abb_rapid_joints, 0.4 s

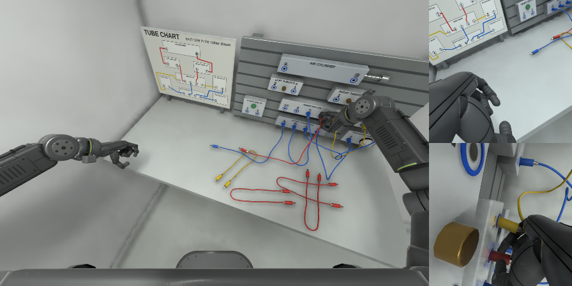R joints 41 55 -30 72 66 -67 140, 628 -438 148, 77 47 -42, -21 -45 -87, 1, tips 10 30 90, 15 49 93, 6 38 52, -9 36 47, -19 35 42. L joints 18 80 -35 112 97 -40 -1, 434 291 123, -15 -34 -93, -92 40 0, 14, tips 14 -21 90, 14 -59 91, 5 -37 62, -8 -34 56, -18 -33 51. Torso joints 709. Base. Head 0 52. Camera 123 0 614, 62 0 -78, 0 -100 0
T_ROB_R: MoveAbsJ [41.4,54.6,-30.3,72.4,65.8,-67.1,139.6], vmax, fine, tool0;
T_ROB_R: g_MoveTo 0.9;
T_ROB_R: Set_thumb [10.4,29.8,89.8];
T_ROB_R: Set_index [15.0,48.8,93.3];
T_ROB_R: Set_middle [5.6,37.8,52.4];
T_ROB_R: Set_ring [-8.7,36.3,46.7];
T_ROB_R: Set_little [-18.5,35.4,42.4];
T_ROB_L: MoveAbsJ [17.7,79.7,-35.0,111.9,96.9,-40.4,-0.5], vmax, fine, tool0;
T_ROB_L: g_MoveTo 14.3;
T_ROB_L: Set_thumb [13.8,-20.8,90.2];
T_ROB_L: Set_index [14.2,-58.7,91.2];
T_ROB_L: Set_middle [5.4,-36.7,62.2];
T_ROB_L: Set_ring [-8.3,-33.8,55.6];
T_ROB_L: Set_little [-18.1,-32.9,50.7];
Set_torso [709.4];
Set_base [0.0,0.0,0.0];
Set_head [-0.1,51.6];

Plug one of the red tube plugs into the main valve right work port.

T_ROB_R: MoveAbsJ [41.9,54.4,-30.4,72.5,65.6,-67.3,139.0], vmax, fine, tool0;
T_ROB_R: g_MoveTo 0.0;
T_ROB_R: Set_thumb [15.5,38.7,85.3];
T_ROB_R: Set_index [18.0,36.2,85.8];
T_ROB_R: Set_middle [5.7,37.3,52.7];
T_ROB_R: Set_ring [-8.9,36.5,46.6];
T_ROB_R: Set_little [-18.2,35.4,42.3];
T_ROB_L: MoveAbsJ [17.7,79.4,-35.1,111.6,96.9,-40.6,-0.7], vmax, fine, tool0;
T_ROB_L: g_MoveTo 14.4;
T_ROB_L: Set_thumb [13.8,-20.7,90.1];
T_ROB_L: Set_middle [5.4,-36.6,61.9];
T_ROB_L: Set_ring [-8.3,-33.7,55.7];
T_ROB_L: Set_little [-17.9,-32.9,50.5];
Set_base [0.3,-0.2,0.0];
Set_head [-0.1,51.4];
